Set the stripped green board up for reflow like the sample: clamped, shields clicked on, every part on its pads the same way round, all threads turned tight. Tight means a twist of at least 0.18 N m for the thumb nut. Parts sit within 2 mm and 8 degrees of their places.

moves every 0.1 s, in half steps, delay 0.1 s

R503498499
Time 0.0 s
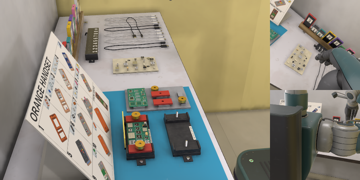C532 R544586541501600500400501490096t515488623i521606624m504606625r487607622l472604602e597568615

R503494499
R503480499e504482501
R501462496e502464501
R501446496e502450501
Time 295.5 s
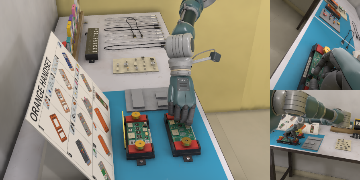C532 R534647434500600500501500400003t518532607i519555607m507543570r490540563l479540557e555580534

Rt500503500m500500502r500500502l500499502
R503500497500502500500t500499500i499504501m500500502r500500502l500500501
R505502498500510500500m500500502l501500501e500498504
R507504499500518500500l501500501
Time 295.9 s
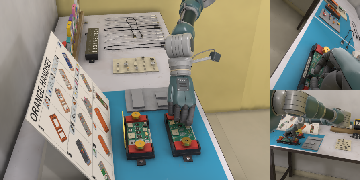C532 R534647434500600500500500400001t518535606i519559607m507543572r490540565l478539559e555580534

R508510501500522500500
R506514500499520502500
R507510499499512502500
R503504497
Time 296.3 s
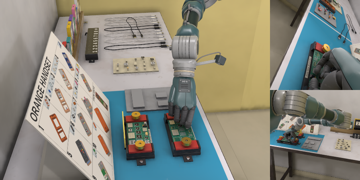C532 R535649435500600500487500401004t518533606i518561608m507543574r490540566l479539559e557581535

hold
R501500498500500500500
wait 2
R502498501
hold
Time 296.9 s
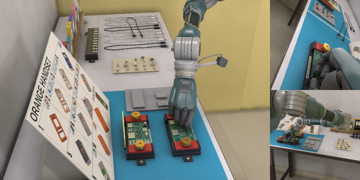C532 R535649434500600499485499401004t518533606i518561608m507543574r490540566l479539559e557582536

hold
hold
Rt500505500i501495500
hold
Ri501495500
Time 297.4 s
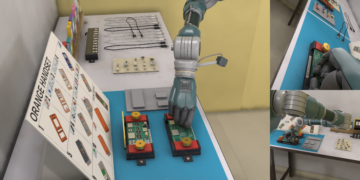C532 R535649435500600499485499401000t518536606i519559608m507543574r490540566l479539559e557581536

Ri500495500
Ri500495500
Rt500498499i500499499r500500499
Rm500500498r500500498l500500499
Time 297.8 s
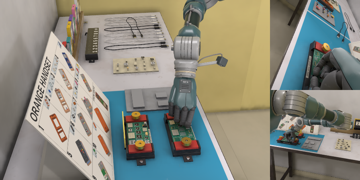C532 R535649435500600499485499401000t517537607i519554609m507543574r490540566l479539559e557581536

Rt500502498i500497498r500500497l500500498
Ri500497499m500500497
R503498499t500502500l500500498
R501498498500492500500r500501499
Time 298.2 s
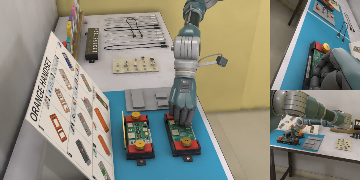C532 R535649435500600499485499401000t517537605i519552607m507543571r490540563l479539557e557581536

R499498497500472500500
R497498497500466500500
R499498497500478500500
R503500499500492500500
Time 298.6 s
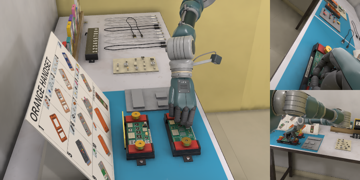C532 R534649434500600499502499400000t517538606i519552607m507543570r490541563l478539557e555579534

hold
hold
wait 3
R503502499
hold
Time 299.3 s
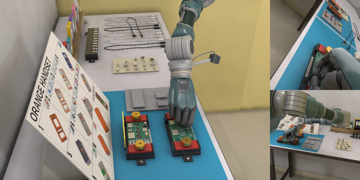C532 R534649434500600499503499400000t517538606i519552607m507543570r490541563l478539557e555579534

hold
hold
R503492499
R503484499t500497501i499505501m500500501r500500501l500500501
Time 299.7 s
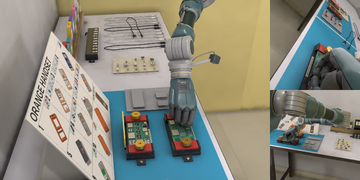C532 R535649435500600499503499400000t517538606i519552607m507543570r490541563l478539557e555579534

R503478499t500493501i499510501m499500502r500500502l500500502
R503480499t500492501i498512501r500499503l501499502
R503486499t500494500m500500502r500500502l500500502
Rm500500502r500500501l500500501
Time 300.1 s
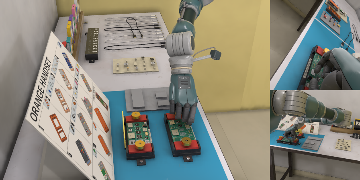C532 R535645435500600499503499400007t517531607i518562608m506543572r490540565l479539559e555578535

Rr500500501l500500501
R501500498
hold
R503490499500504500500t500501500i500498499
R503474499500512500500m500500498r500500498l500501498
R503468499502528501500m500501500r500500499l501500500
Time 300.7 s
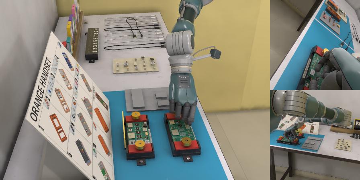C532 R535645435500600499502499400009t517530606i517564608m506543574r490540566l478539560e555578535

R503476499502550501500t500501499m500500499r500500499l501500499
R504490500500570500500i500499500m500500499r500500499l500500499
R504498501500582500500m500500498r500500498
R504498501498588499500t500500501m500500502r500500501l500500501
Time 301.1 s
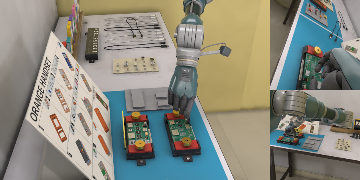C532 R535640435500600500472500404007t517531606i518563608m506543572r490540565l479539558e557579538

R503498499500590500500
R502500501500590500500e515562463
R500500500500590500500
R502506501500586500500
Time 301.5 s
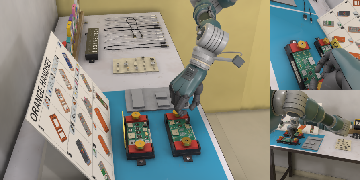C532 R535640436500600500422500438007t517531606i518563608m506543574r490540566l479539559e562591534

R503514499502578501500
R504526500502560501500e507542449
R503538499502534501500
R502538501
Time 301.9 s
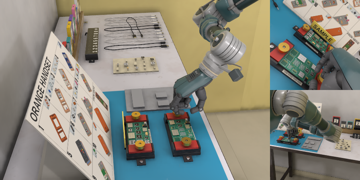C532 R535642436499600499401499486007t517531607i518563608m506543574r490540566l479539559e564602523

hold
R503506499
hold
hold
R503510497
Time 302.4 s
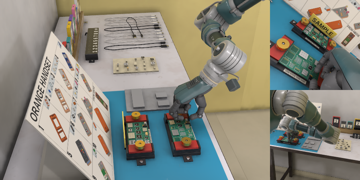C532 R535647436499600500400499491007t517531607i518563608m506543574r490540566l479539559e565604522

R505520498
R505518498
hold
hold
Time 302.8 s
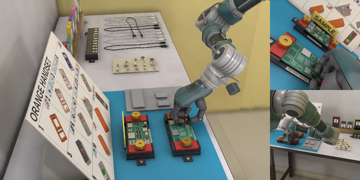C532 R535650436499600500400499491007t517531607i518563608m506543574r490540566l479539559e566605522

R501498498m500501500
hold
hold
R501498498
hold
R501496496
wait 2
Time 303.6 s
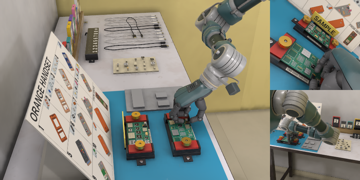C532 R535649436499600500400499491007t517531607i518563608m506544574r490540566l479539559e566604521

hold
R498500499
hold
R496500499
R497500497
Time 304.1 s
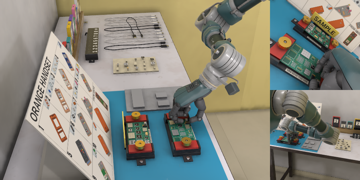C532 R534649436499600500400499491007t517531607i518563608m506544574r490540566l479539559e566604521

hold
R501500498
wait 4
R503500499
hold
hold
R504492500t500501500
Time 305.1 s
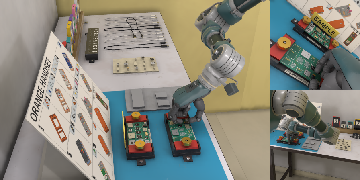C532 R534649435499600500400499491007t517531607i518563608m506544574r490540566l479539559e566604521

R506484502504500500500t500502499i500499499m500500499r500500499l500500499
R505486504510500502500t500502500i500498500m500500501r500500501l500500501
R504494506516500502500t500501499m500499500r499500500l501500500
R504502506519498501500i500499500m500500499r500500499l500500499
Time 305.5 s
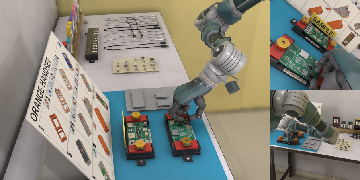C532 R534647436499600503400499491005t517532606i518562607m506544574r490540565l479539559e565604521

R503502508519498501500t500501500i500498500m499500500r499500500l501500500
R503502508519498501500m500501500r501500500
R504502506518498503500m500500499r500500499l500500499
Rm500500501r500500501l500500501e489494489
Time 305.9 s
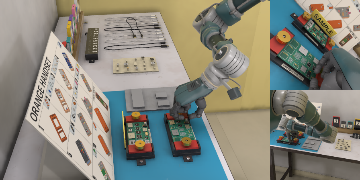C532 R535648439498599515401500490004t517533606i518560608m506543573r490540566l479539559e563604517

R504500501i500499499m500500499r500500499l500500499
Rt500501500i500499500m500500501r500500501l500500501
Rr500500499l500500499
Ri500499500m500500499r500500499
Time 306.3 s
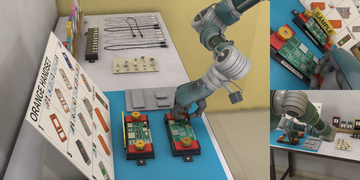C532 R535648439497598520401499489003t517534606i518559607m506543573r490540565l479539559e562603516

R501504498i500501500m500500501r500500501l500500501
R503510499502502501500i500501500r500500501
R504512500502504501500
hold
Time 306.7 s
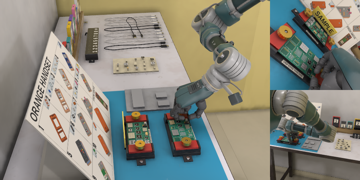C532 R535649440497598521401499490002t517535606i518560608m506543574r490540566l478539560e562603516

Ri500499500
hold
Rt501499501
hold
R500504500t501498502
R502506501
hold
R502506501
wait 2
R502502501503498499500t502498503
R501500498504498500500
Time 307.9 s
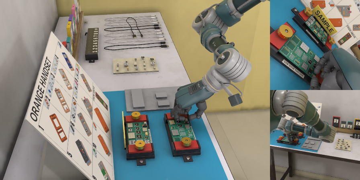C532 R535649440497598521400499491001t517535605i518559608m506543574r490540566l478539560e562604516

R501500496506498500500
R503502497508496501500t501498502
R503502497510496502500
R501500498510496502500t500500499
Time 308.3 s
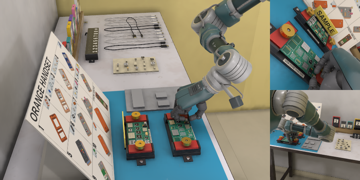C532 R535649440496597525401499488003t519533608i518559608m506543574r490540566l478539560e562604514

R501502498508496501500t499501499
R503502499506496500500t499501498
R503502499t499501499
Rt499501499
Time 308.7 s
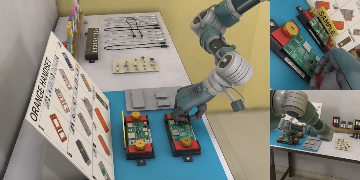C532 R535649440495595530401499486002t518534607i518559608m506543574r490540566l478539560e561603512

hold
hold
hold
Rt499502500i500498500
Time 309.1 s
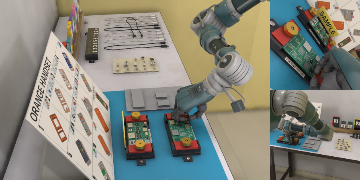C532 R535649440495595530401499485002t518535606i518559607m506543574r490540566l478539560e560603512

R503504499t500504500i501496500
hold
Ri500496501
Rt500498500i500496501
Ri500498501
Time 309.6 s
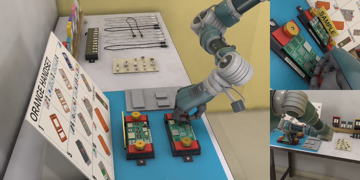C532 R535649440495595530401499486000t518537606i519556607m506543574r490540566l478539560e560603512

Rt500500499i500500499m500500499r500500499l501500499
Rt500502499i500499500m500500498r500500498l501501498
Rm500500497
Rr500501498l500500498
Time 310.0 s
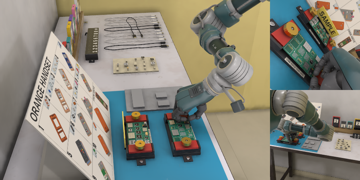C532 R535649440495595530401499486000t518536606i519554607m506543573r490540565l479539559e560603512

Ri500499500m500500498
R503502499l500500499
Rr500500499
R501502496
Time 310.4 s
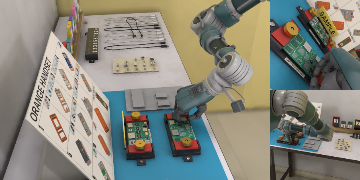C532 R535649439495595530401499486000t518536606i519554607m506543571r490541563l479539557e560603512

R502502494
hold
R501502496
hold
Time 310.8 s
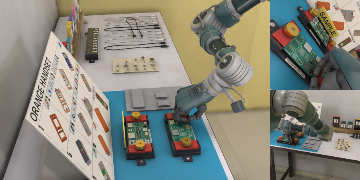C532 R535649439495595530401499486000t518536606i519554607m506543571r490541563l479540557e560603512

hold
hold
R501502498500504500500
R501502498498510499500
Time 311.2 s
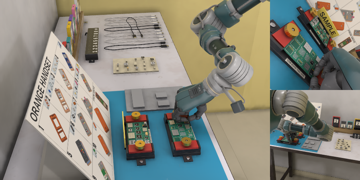C532 R535649439495595530401499486000t518536606i519554607m506543571r490541563l479540557e560603512

R501502498498514499500
R499502497496514500500
hold
R501502498500504500500
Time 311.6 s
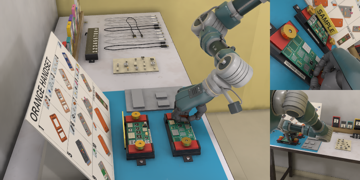C532 R535649439498596529400499493000t517536606i519554607m506543571r490541563l479540557e561605510

hold
hold
hold
Rt500501500
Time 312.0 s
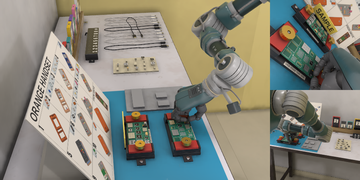C532 R535649439498596529400500495000t517535606i519553607m506543571r490541563l479540557e561605510

R501500498t500499500i500501500
R501494498t500498500i500502500
R502488501
R504482501t501500500i499503500m500500501r500500501l500500501
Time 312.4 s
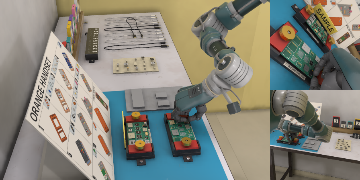C532 R535649439498596529400500495000t517535606i519554607m506543571r490541563l479540557e561605510

R505482504t500502500i499503501m500500502r500500502e493490506
R504488501t500502500l500500502
Rt500501500m500500502r500500502
Rm500500502
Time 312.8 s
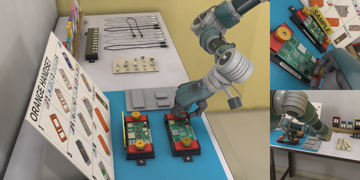C532 R535646439498596529400499495000t517535606i518557607m506543572r490541564l479540558e560604510

hold
hold
R500476504
R497456518t500497500i499503500
R484456556497500501500t500495500i499505500l500499501
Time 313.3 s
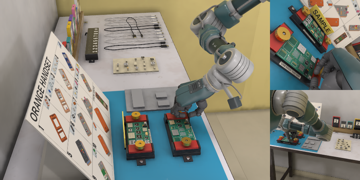C532 R535645440498596529400500495000t517535606i518558608m507543574r490541565l479540559e560603510

R474474597e514460605
R464488628496500500500e533448634
R462494638496500500500i500501500e549440638
R462498640496500500500e562436632
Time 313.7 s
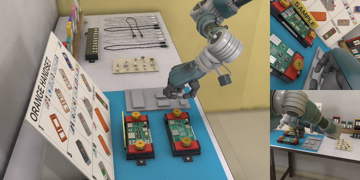C532 R530639457498596527400499495007t517531606i518563608m507543574r490541565l478539560e562596528

R462498638496500500500e569428620
R462498640e573422609
R462498640496502500500e577420593
R462498640e577424578
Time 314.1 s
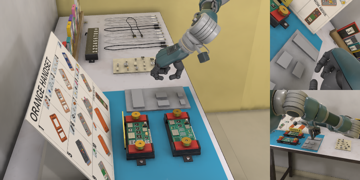C532 R522639485498597524400500495008t517531606i518563608m507543574r490541565l478539560e576582553

R462498640496500500500e574426564
R462498640496500500500e565428552
R461496642496500500500
R462498640496500500500
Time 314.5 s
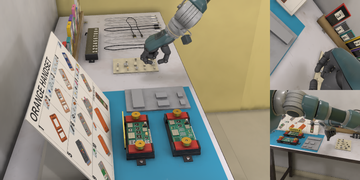C532 R514639513499598521400500496008t517531606i518563608m507543574r490541565l478539560e590567566

R462500638
R466514622497502501500
R473528601497502501500
R485544559
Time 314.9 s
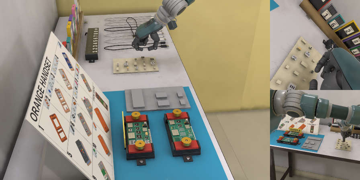C532 R506640541499598518400500496008t517531606i518563608m507543574r490541565l478539560e597559571

R496546522
R501532496
hold
hold
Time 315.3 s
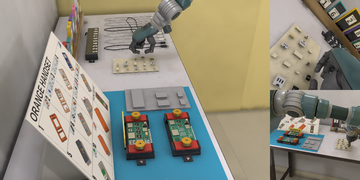C532 R503648549499598517400500497008t517531606i518563608m507543574r490541565l478539560e596562570

R503498499
hold
R503504499
R503512497
R503518497500502500500
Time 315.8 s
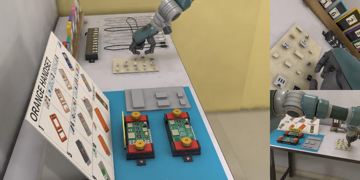C532 R503648549499598518400500497008t517531606i518563608m507543574r490541565l478539560e596562570

R503518499
R503514499
hold
hold
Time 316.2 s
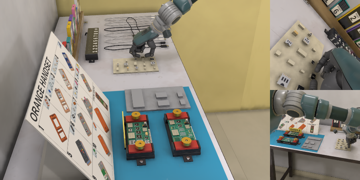C532 R504652549499598517400500498008t517531606i518563608m507543574r490541565l478539560e596564569

hold
hold
hold
R501496498
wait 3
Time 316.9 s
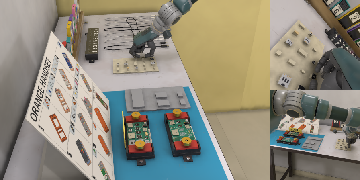C532 R504652549499598517400500498008t517531606i518563608m507543574r490541565l478539560e595564569

Rt500503500i500497500
Rt500505500i500495500
hold
Ri500495500
Ri500495500
Rt500498499i500498499m500500499l501501499
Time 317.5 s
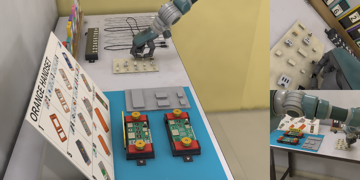C532 R504652549499598517400500498002t517535607i518559608m507543574r490541565l478539560e595564569

Rm500500498r500500499l501501498
Rt501502499i501498499m500500497r500500498
R501498496l500500498
R501490496i500498499r500500498
